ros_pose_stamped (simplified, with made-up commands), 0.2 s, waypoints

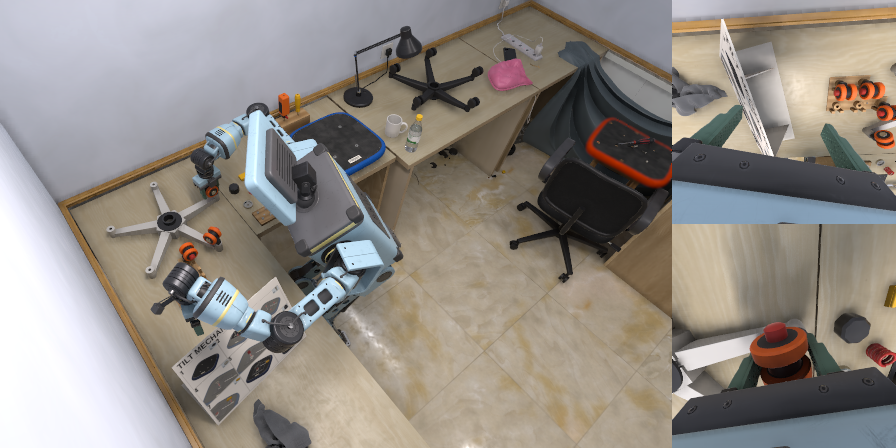R 407 -451 817, -1 -2 -100, -90 -43 1, 58. L 570 240 1081, 0 0 -100, 0 -100 0, 110. Base. Camera 482 898 2333, -28 -53 -80, -92 38 7
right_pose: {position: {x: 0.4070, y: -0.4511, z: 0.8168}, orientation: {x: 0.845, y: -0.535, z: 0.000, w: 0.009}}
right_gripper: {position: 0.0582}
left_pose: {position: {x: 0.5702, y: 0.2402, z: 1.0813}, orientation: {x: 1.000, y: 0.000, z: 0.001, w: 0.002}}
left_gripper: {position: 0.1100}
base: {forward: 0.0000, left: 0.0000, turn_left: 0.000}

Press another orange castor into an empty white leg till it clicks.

right_pose: {position: {x: 0.4070, y: -0.4512, z: 0.8018}, orientation: {x: 0.845, y: -0.534, z: 0.000, w: 0.006}}
right_gripper: {position: 0.0482}
left_pose: {position: {x: 0.5710, y: 0.2394, z: 1.0804}, orientation: {x: 1.000, y: 0.000, z: 0.000, w: 0.001}}
base: {forward: 0.0000, left: 0.0001, turn_left: 0.000}
